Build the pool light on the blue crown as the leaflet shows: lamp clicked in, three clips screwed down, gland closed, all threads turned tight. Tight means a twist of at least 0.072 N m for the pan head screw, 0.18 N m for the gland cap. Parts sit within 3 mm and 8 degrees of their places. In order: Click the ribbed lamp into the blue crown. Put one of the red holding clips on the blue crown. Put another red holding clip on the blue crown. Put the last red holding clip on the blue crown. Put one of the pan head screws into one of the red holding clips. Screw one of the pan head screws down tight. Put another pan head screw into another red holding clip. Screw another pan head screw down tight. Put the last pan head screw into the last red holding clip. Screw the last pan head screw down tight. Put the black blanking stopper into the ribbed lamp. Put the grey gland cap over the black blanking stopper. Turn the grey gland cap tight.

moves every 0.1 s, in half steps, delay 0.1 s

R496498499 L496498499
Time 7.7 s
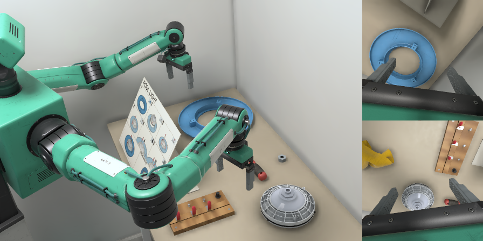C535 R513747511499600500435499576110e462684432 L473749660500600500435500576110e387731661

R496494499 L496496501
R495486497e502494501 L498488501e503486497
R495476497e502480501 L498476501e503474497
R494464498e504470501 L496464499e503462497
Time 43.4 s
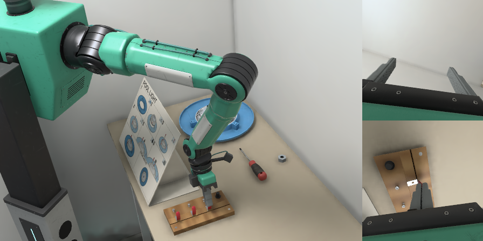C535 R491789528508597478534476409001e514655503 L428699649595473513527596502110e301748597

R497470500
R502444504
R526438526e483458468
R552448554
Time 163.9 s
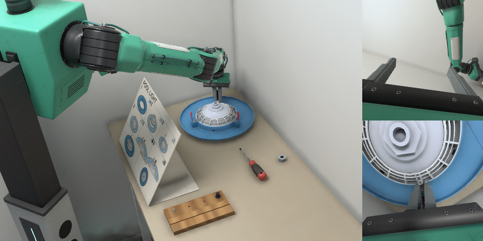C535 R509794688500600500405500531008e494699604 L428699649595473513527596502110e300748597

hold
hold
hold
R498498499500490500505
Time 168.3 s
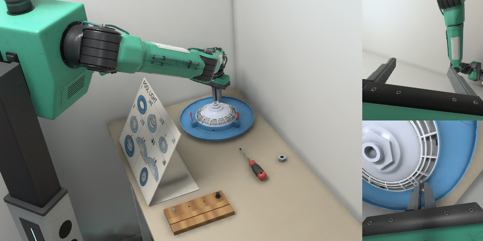C535 R508794688500600500418500558007e494700603 L428699649595473513527596502110e300748597

hold
R498498499500490500505
R498498499500474500500
R500498497500438500500e500492507
R501496498500404500500
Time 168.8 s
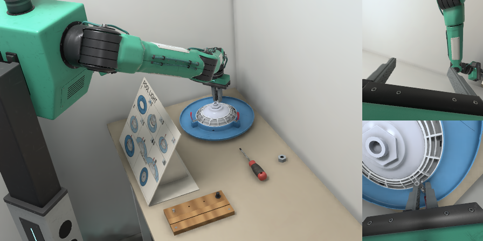C535 R508794688500600500411500546012e494700603 L428699649595473513527596502110e300748597

R501496498501386498500
R500498497500392500500
R500498497500432500500
R498496499500472500500
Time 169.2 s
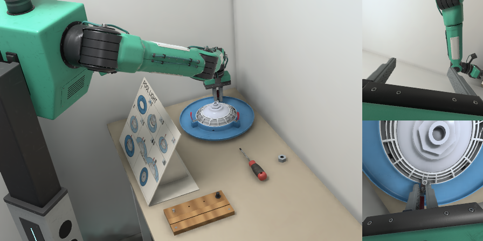C535 R509794688500600500404500473012e495699604 L428699649595473513527596502110e300748597

hold
hold
R498498499500514500495
R496498499500534500500e495496507
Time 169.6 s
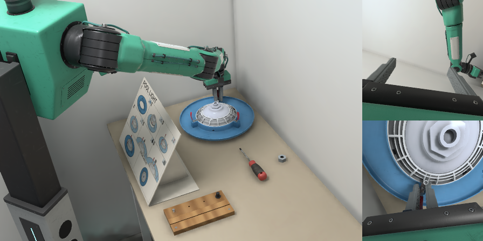C535 R509794688500600500405500468010e495699604 L428699649595473513527596502110e300748597

R496498499500566500500
R494498498500594500500
R493498500500608500497
R494498501500606500500
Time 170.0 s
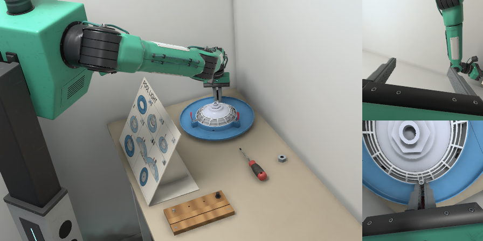C535 R508794688500600500402500521007e495699604 L428699649595473513527596502110e300748597

R496498499501568498500
hold
R498498499500504500500
hold
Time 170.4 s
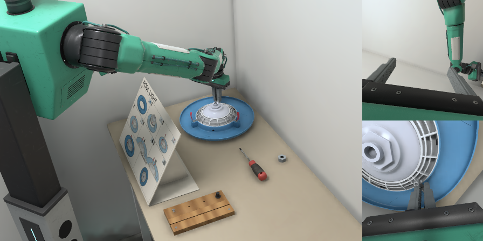C535 R508794688500600500418500558007e494700603 L428699649595473513527596502110e300748597

hold
hold
hold
R498498499500490500506
R498498499500472500500e498492506
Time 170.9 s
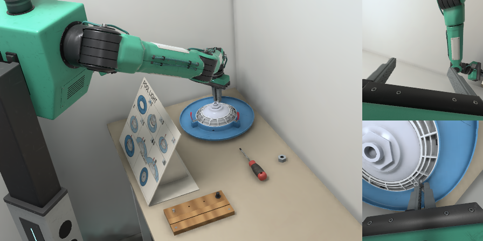C535 R508794688500600500418500557007e494700603 L428699649595473513527596502110e300748597

R500498497500438500500
R502496497500404500500
R501498498500388500500
R501498498500390500500
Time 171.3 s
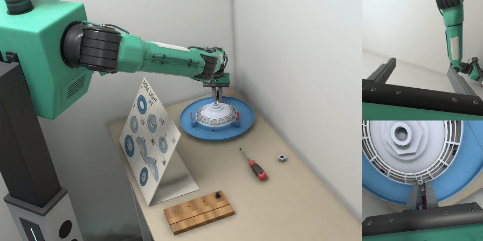C535 R509794688500600500400500509013e495699604 L428699649595473513527596502110e300748597

R498498499500432500500e499492509
R498496499500474500500
hold
hold
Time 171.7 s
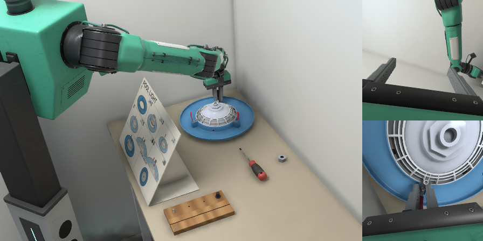C535 R509794688500600500405500468013e495698604 L428699649595473513527596502110e300748597

hold
R497498498501514498494
R497498498501532498500
R495498497500564500500
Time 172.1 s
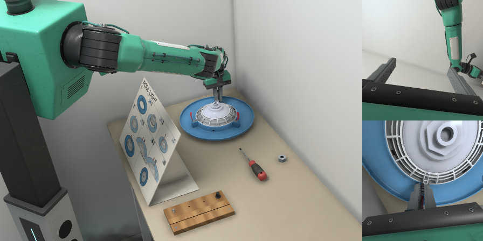C535 R509794688500600501403500474008e495698604 L428699649595473513527596502110e300748597

R494498498500594500500
R494498498500610500500
R493498500500606500500e491504506
R496498499502568501500
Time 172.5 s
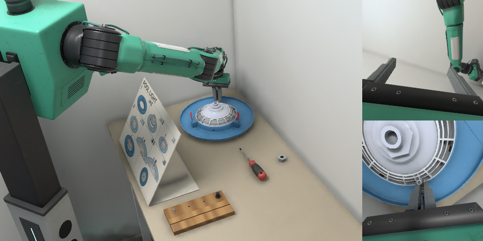C535 R508794688500600500408500540008e495700603 L428699649595473513527596502110e300748597

hold
R498498499500504500500
hold
hold
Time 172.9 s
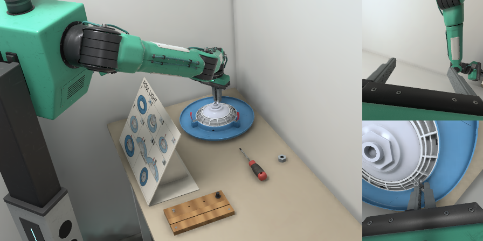C535 R508794688500600500419500558008e494700604 L428699649595473513527596502110e300748597

hold
hold
R498498499500488500505
R498498499500472500500
R500498497500438500500
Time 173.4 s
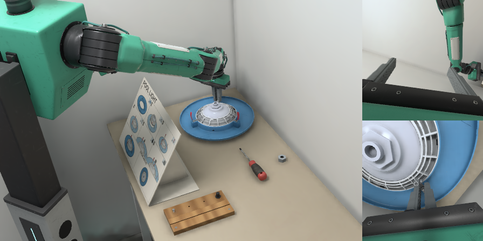C535 R508794688500600500417500555013e494700604 L428699649595473513527596502110e300748597

R501498496500406500500
R502498497500388500500
R501498498501392498500e499490509
R500496500501430498500
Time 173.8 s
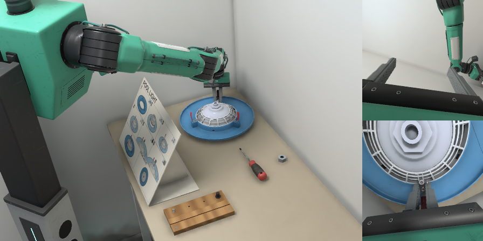C535 R509794688500600500400500498013e495699604 L428699649595473513527596502110e300748597

hold
R497498498500496500500
R497498498
R498496499500502500495
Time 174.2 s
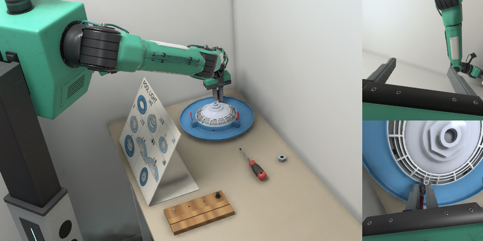C535 R509794688500600501405500468013e495698604 L428699649595473513527596502110e300748597

R498496499500514500500
R496496499500532500500
R496496499500564500500
R496496499500594500497
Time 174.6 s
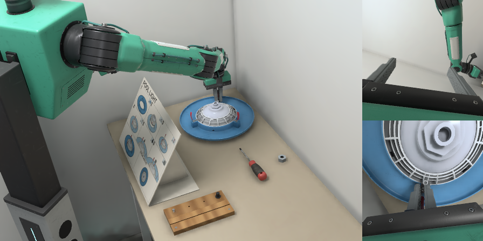C535 R509794688500600500402500478008e495698604 L428699649595473513527596502110e300748597

R494496498500608500500
R494496501500606500500e493504503
R496496499500568500500
hold
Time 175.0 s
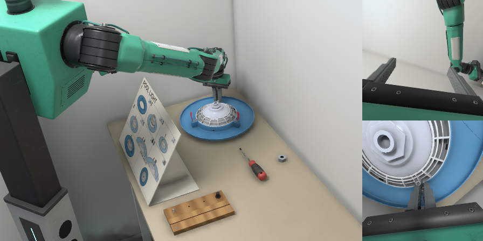C535 R508794688500600500412500548008e494700604 L428699649595473513527596502110e300748597

R498496499500504500500
hold
R498496499501498498505
R498496499501490498500
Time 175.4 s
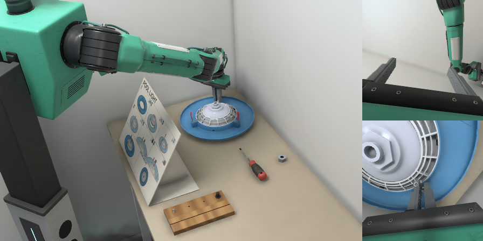C535 R508794688500600500418500558008e494700604 L428699649595473513527596502110e300748597

R497496498500474500500
R500498497500438500500
R501498498500406500500
R502498497500388500500e499490509
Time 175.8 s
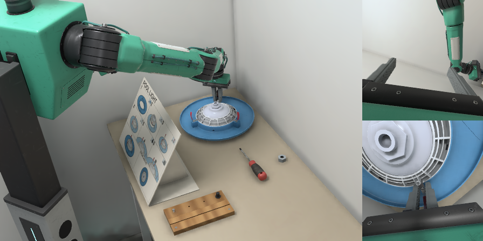C535 R509794688500600500404500529013e494700604 L428699649595473513527596502110e300748597

R501496498500392500500
R501496498500432500500
R497498498500474500500
hold
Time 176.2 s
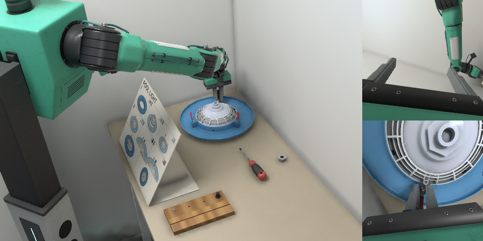C535 R509794688500600500405500469013e495698604 L428699649595473513527596502110e300748597

hold
R498498499500514500495
R498498499500532500500
R496498499500566500500
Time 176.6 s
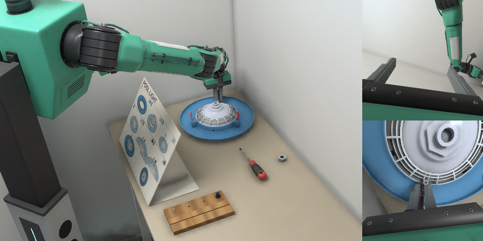C535 R509794688500600500403500475008e495698604 L428699649595473513527596502110e300748597

R494498498500594500500
R493498500500608500497e498502503
R494496501500606500500
R496498499500568500500
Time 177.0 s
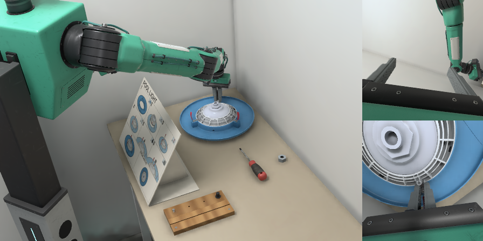C535 R508794688500600500409500540007e494699604 L428699649595473513527596502110e300748597

hold
R498498499501504498500
hold
hold
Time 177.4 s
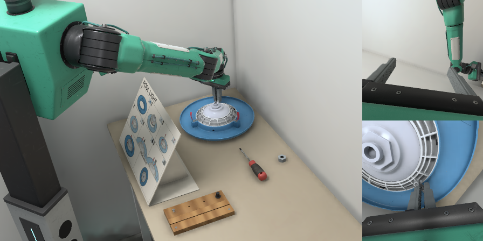C535 R508794688500600500419500558007e494700604 L428699649595473513527596502110e300748597

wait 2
R498498499500490500506
R498498499500472500500
R500498497500438500500
R500496497500404500500
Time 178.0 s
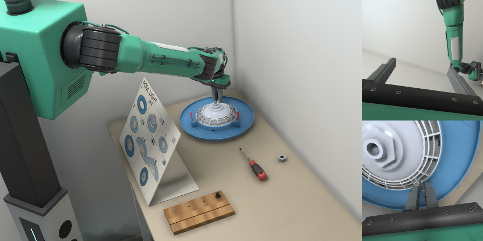C535 R508794688500600500414500551013e494700604 L428699649595473513527596502110e300748597

R501496498500386500500
R501496498500390500500e496490512
R500498500500432500500
R500496500501472498500
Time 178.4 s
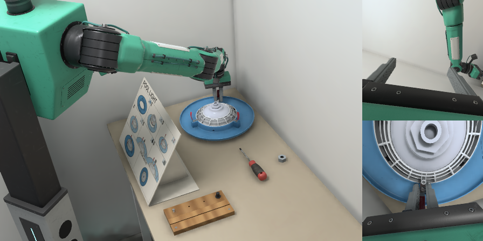C535 R509794688500600500402500480013e495699604 L428699649595473513527596502110e300748597

hold
hold
R497496498500502500500
hold
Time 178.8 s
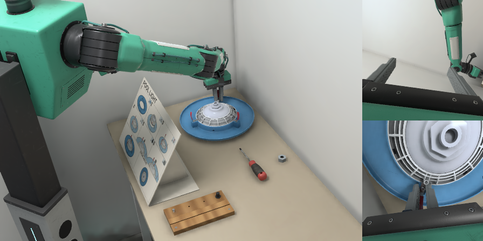C535 R509794688500600501405500468013e495698604 L428699649595473513527596502110e300748597

R498498499500508500494
R498498499500520500500
R496498499500546500500
R494498498500580500500
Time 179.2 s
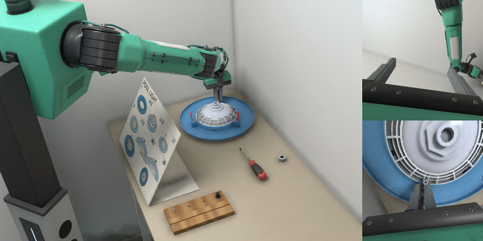C535 R509794688500600501403500474008e495698604 L428699649595473513527596502110e300748597

R494498498500604500500
R493498500500612500500e494504505
R494498501500590500500
R496498499500546500500
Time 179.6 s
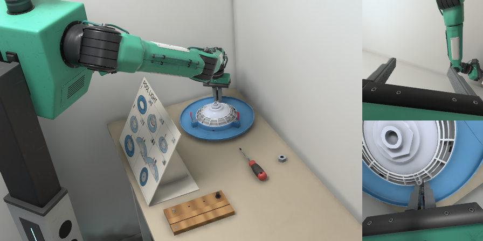C535 R509794688500600500409500540008e494699604 L428699649595473513527596502110e300748597

hold
hold
R498498499502488501505
R498498499502472501500
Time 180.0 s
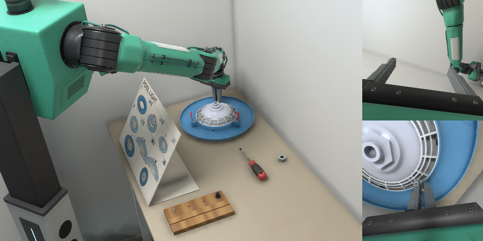C535 R508794688500600500419500558008e494700604 L428699649595473513527596502110e300748597

R500498497500438500500
R501496496500406500500
R502496497500390500500
R501498498501392498500e500490510
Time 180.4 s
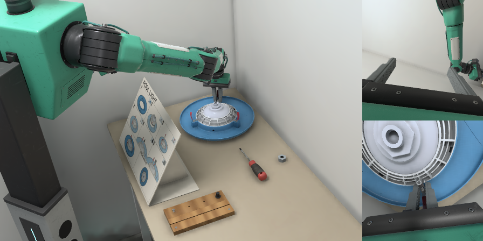C535 R509794688500600500402500520013e494699604 L428699649595473513527596502110e300748597

R500498500501430498500
hold
R498496499500496500500
hold
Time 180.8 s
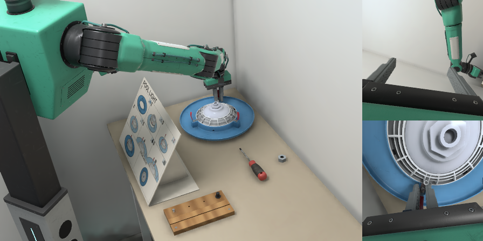C535 R509794688500600501405500469013e495698604 L428699649595473513527596502110e300748597

hold
hold
R496498499500514500495
R496498499500532500500
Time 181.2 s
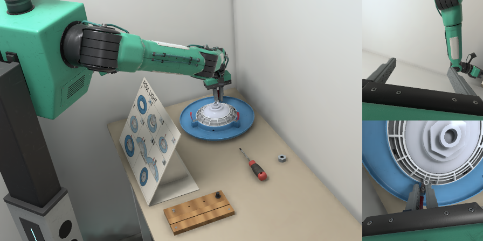C535 R509794688500600501405500468013e495698604 L428699649595473513527596502110e300748597

R494498498500566500500
R494498498500594500500
R493498500500610500497
R493498500500604500500e494504505
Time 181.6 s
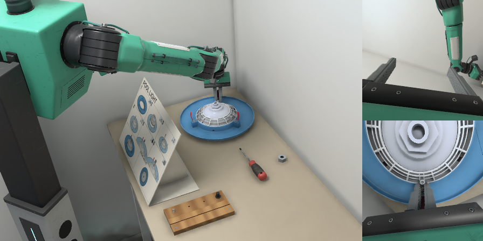C535 R509794688500600500401500512008e495699604 L428699649595473513527596502110e300748597

R496498499500566500500
R497498498500526500500
hold
hold
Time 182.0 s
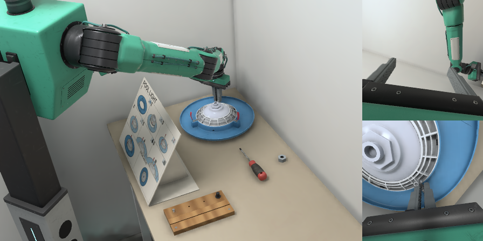C535 R508794688500600500419500558007e494700604 L428699649595473513527596502110e300748597

R498498499500488500506
R498498499500472500500
R500498497500438500500
R501496498500404500500
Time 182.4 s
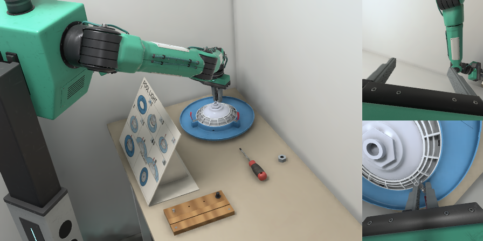C535 R508794688500600500414500551013e494700604 L428699649595473513527596502110e300748597

R501496498500386500500
R500496500500390500500e497490510
R501498498500430500500
hold
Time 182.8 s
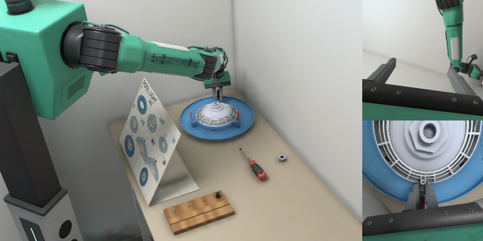C535 R509794688500600500402500480013e495699604 L428699649595473513527596502110e300748597

hold
hold
R497496498500514500494
R496496499500532500500
